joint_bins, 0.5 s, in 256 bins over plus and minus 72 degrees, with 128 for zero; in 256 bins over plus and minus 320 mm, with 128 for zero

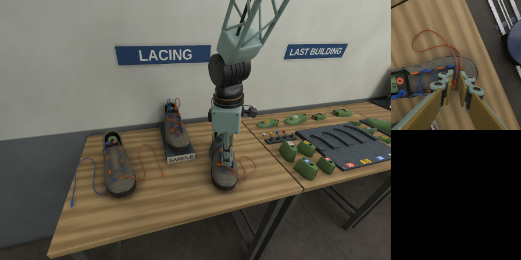R joints 4 37 111 -14 33 131, 738 -92 123, -1 -13 -99, -84 53 -7, 14. Torso joints 162. Camera 305 176 585, 79 -25 -56, -28 -96 3

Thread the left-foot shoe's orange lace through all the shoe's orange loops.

128 126 132 144 116 89 35 128
